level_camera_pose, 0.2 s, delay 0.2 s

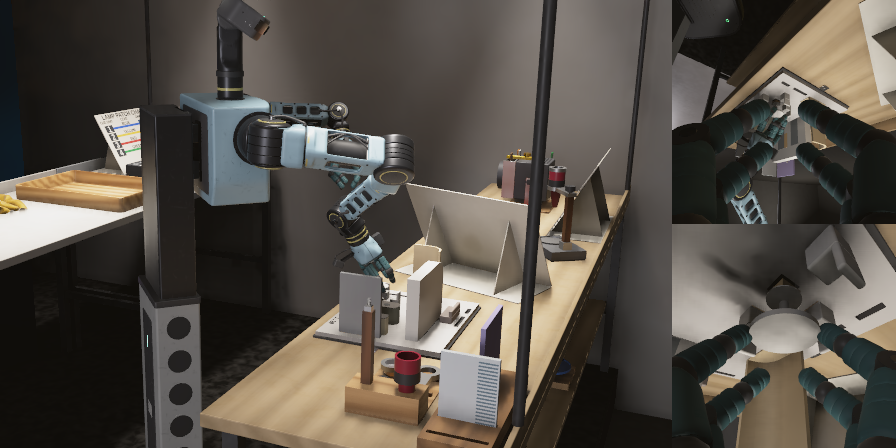R 135 698 2119, 48 86 16, -31 -1 95, 45, tips 18 -30 131, 19 31 131, -19 19 129, -19 -19 129. L 46 508 2464, 17 81 -56, 96 0 28, 19, tips 19 17 131, 19 -18 131, -19 -17 131, -19 17 131. Base. Camera 743, 0 25 97, 100 -2 0
R534675780548586516469499595045t500500500i500500500m500500500r500500500 L512627866517581444596500528019t500500500i500500500m500500500r500500500 B500500500

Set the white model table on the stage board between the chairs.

R534676780548586517468499595029t500512497i500481495m500495498r500505498 Li500499500m500499500
